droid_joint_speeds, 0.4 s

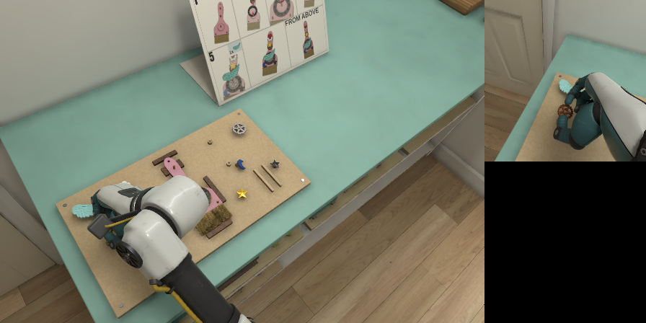R joints 39 -5 89 7 -79 26, 650 -135 47, 11 45 -89, 97 -24 0, 11, tips 18 28 107, 18 64 108, 7 44 66, -10 42 59, -21 41 54. Torso joints 272. Base. Camera 343 -71 670, 29 -48 -83, -76 -64 10

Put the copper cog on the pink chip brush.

[-0.10, 0.24, 0.13, -0.23, 0.02, 0.56, 0.92, 0.000, 0.000, 0.000, 0.000, 0.000, 0.000, 0.000, 0.000, 0.000, 0.000, 0.000, 0.000, 0.000, 0.000, 0.000, 0.000, 0.000, 0.000, 0.000]
